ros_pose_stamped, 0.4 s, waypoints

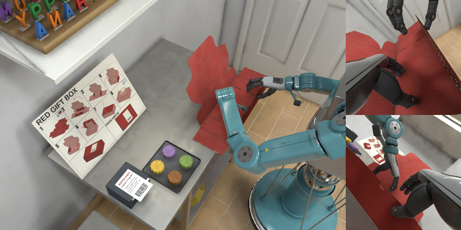R 409 -51 79, 54 20 -82, 77 28 57, 47, tips 15 15 125, 21 77 125, 4 76 125. L 492 44 16, 1 -1 -100, -37 93 -1, 69, tips 15 -5 124, 22 -89 125, 4 -89 125. Base. Camera 205 906 1116, 33 -50 -80, -83 -55 0
right_pose: {position: {x: 0.4092, y: -0.0511, z: 0.0790}, orientation: {x: 0.546, y: 0.783, z: 0.245, w: 0.172}}
right_gripper: {position: 0.0469}
right_thumb: {thumb_x: 0.0152, thumb_y: 0.0147, thumb_z: 0.1249}
right_index: {index_x: 0.0211, index_y: 0.0768, index_z: 0.1254}
right_middle: {middle_x: 0.0037, middle_y: 0.0763, middle_z: 0.1254}
left_pose: {position: {x: 0.4922, y: 0.0438, z: 0.0162}, orientation: {x: -0.190, y: 0.982, z: -0.004, w: 0.003}}
left_gripper: {position: 0.0693}
left_thumb: {thumb_x: 0.0153, thumb_y: -0.0049, thumb_z: 0.1244}
left_index: {index_x: 0.0217, index_y: -0.0890, index_z: 0.1254}
left_middle: {middle_x: 0.0037, middle_y: -0.0893, middle_z: 0.1253}
base: {forward: 0.0000, left: 0.0000, turn_left: 0.000}

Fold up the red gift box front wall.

right_pose: {position: {x: 0.4437, y: -0.0516, z: 0.0682}, orientation: {x: 0.546, y: 0.782, z: 0.246, w: 0.173}}
right_gripper: {position: 0.0409}
right_thumb: {thumb_x: 0.0153, thumb_y: 0.0210, thumb_z: 0.1239}
right_index: {index_x: 0.0211, index_y: 0.0770, index_z: 0.1254}
right_middle: {middle_x: 0.0037, middle_y: 0.0760, middle_z: 0.1255}
left_pose: {position: {x: 0.4905, y: 0.0440, z: 0.0087}, orientation: {x: -0.188, y: 0.982, z: 0.000, w: -0.001}}
left_gripper: {position: 0.0701}
left_thumb: {thumb_x: 0.0152, thumb_y: -0.0071, thumb_z: 0.1248}
left_index: {index_x: 0.0216, index_y: -0.0888, index_z: 0.1254}
left_middle: {middle_x: 0.0040, middle_y: -0.0947, middle_z: 0.1264}
base: {forward: 0.0002, left: 0.0000, turn_left: 0.000}
